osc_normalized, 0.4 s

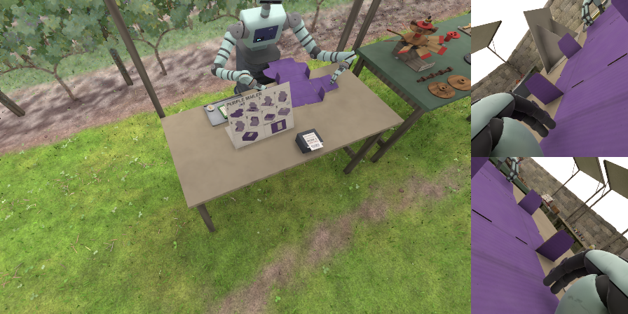R 604 -163 804, 24 27 -93, 61 70 37, 47, tips 12 9 104, 18 69 105, 3 69 105. L 631 362 804, 21 -30 -93, -54 76 -37, 48, tips 13 -8 104, 18 -69 105, 3 -69 105. Base. Camera 1732 -687 1964, -51 13 -85, 29 96 -3

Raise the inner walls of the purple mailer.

[0.001, 0.084, 0.194, 0.000, 0.000, 0.000, -0.17, 0.004, 0.007, 0.000, 0.000, 0.000, 0.000, 0.000, 0.000, 0.000, -0.010, -0.079, 0.197, 0.000, 0.003, 0.000, -0.17, 0.000, 0.000, 0.000, 0.000, 0.000, 0.000, 0.000, 0.000, 0.000, 0.000, 0.000, 0.000]
